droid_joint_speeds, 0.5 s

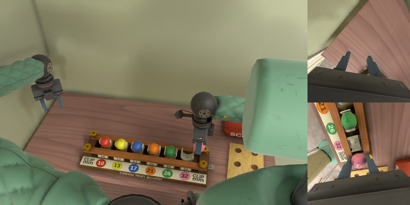R joints 60 29 -77 117 -115 99 8, 601 18 110, 0 -1 -100, 97 -26 0, 41. L joints 100 61 -121 82 98 -68 -142, 827 588 140, 0 0 -100, 33 -94 0, 50. Torso joints 811. Base. Camera -149 223 1022, 74 -4 -67, -6 -100 -1

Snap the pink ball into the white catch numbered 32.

[-0.01, -0.12, -0.04, -0.11, -0.04, -0.02, 0.01, 0.70, 0.00, 0.00, 0.00, 0.01, 0.00, 0.00, 0.01, 0.55, 0.000, 0.000, 0.000, 0.000]
